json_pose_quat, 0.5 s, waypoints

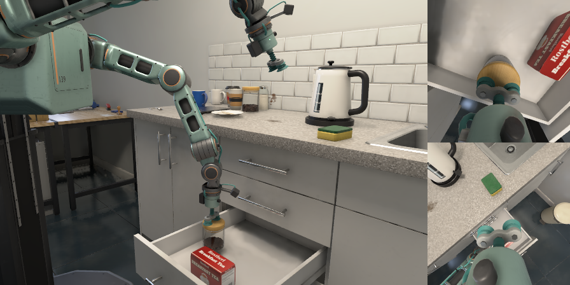R 721 -45 1115, 48 15 -87, 31 -95 0, 40. L 537 99 592, 0 0 -100, -58 -82 0, 0. Camera 577 -886 1100, -3 97 -22, 100 4 0
{"right": {"position": [0.721, -0.045, 1.115], "rotation": [0.040, -0.954, -0.153, -0.256], "gripper": 0.040}, "left": {"position": [0.537, 0.099, 0.592], "rotation": [0.001, 0.953, -0.303, 0.001], "gripper": 0.000}}

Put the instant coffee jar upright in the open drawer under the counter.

{"right": {"position": [0.720, -0.045, 1.115], "rotation": [0.039, -0.953, -0.153, -0.256]}, "left": {"position": [0.537, 0.099, 0.586], "rotation": [0.001, 0.953, -0.303, 0.005]}}
